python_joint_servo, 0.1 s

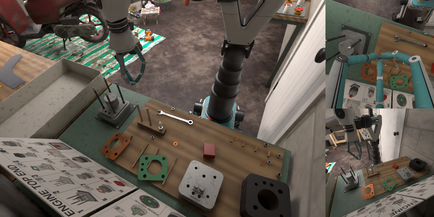R joints 76 80 -57 134 99 -104 -12, 415 -361 210, 0 0 -100, 40 92 0, 7, tips 0 -10 199, 9 5 199, -9 5 199. Torso joints 317. Base. Camera 846 -64 662, -57 -25 -78, -32 94 -7
arm.servo_j([1.331, 1.400, -0.990, 2.339, 1.731, -1.810, -0.217])
arm.gripper.move(0.007)
arm.move_thumb(0.000, -0.010, 0.199)
arm.move_index(0.009, 0.005, 0.199)
arm.move_middle(-0.009, 0.005, 0.199)
torso.move(0.317)
base.move(0.000, 0.000, 0.000)

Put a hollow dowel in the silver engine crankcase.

arm.servo_j([1.348, 1.493, -0.948, 2.244, 1.767, -1.848, -0.362])
arm.gripper.move(0.000)
arm.move_thumb(0.000, -0.005, 0.197)
arm.move_index(0.001, 0.001, 0.196)
arm.move_middle(-0.001, 0.001, 0.196)
